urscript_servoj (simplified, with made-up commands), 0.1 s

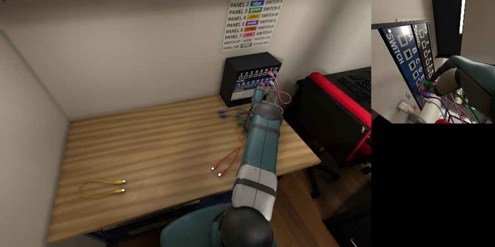R joints 37 76 73 -92 -5, 680 -453 956, 76 -65 -6, 9 2 100, 1, tips 17 35 125, 16 57 125, 7 45 65. Torso joints 613. Base. Head -15 49. Camera 16 153 1562, 64 -17 -75, -26 -97 0
servoj([0.6467, 1.3266, 1.2704, -1.6123, -0.0947])
rq_move(251)
set_thumb([0.017, 0.035, 0.125])
set_index([0.016, 0.057, 0.125])
set_middle([0.007, 0.045, 0.065])
set_torso([0.613])
set_base([0.000, 0.000, 0.0000])
set_head([-0.2585, 0.8504])

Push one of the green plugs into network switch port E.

servoj([0.6425, 1.3384, 1.2441, -1.5965, -0.0969])
rq_move(254)
set_thumb([0.017, 0.041, 0.123])
set_index([0.017, 0.051, 0.123])
